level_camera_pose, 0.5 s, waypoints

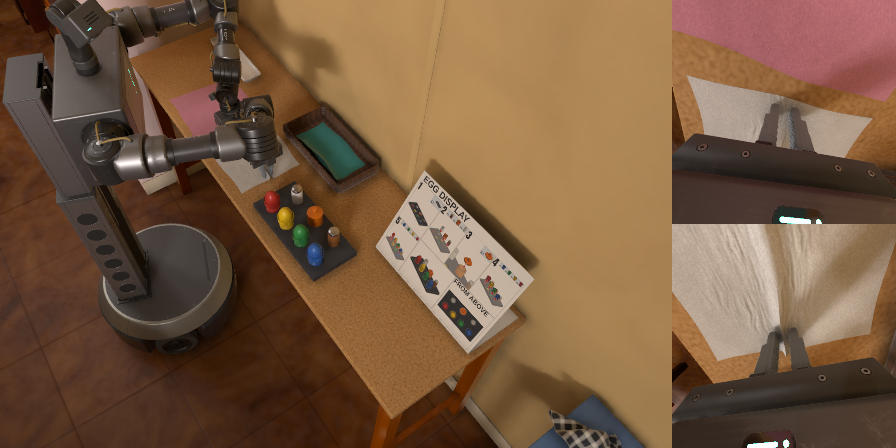R -219 1473 1252, 0 100 0, 81 0 59, 16. L -340 1473 1421, 0 100 0, 81 0 58, 15. Camera 1486, 1 82 58, 100 -1 0
R445868563500600500581500559016 L415868605500600500581500558015

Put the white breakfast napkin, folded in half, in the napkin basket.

R446869563500600500581500559009 L415869605500600500581500558010
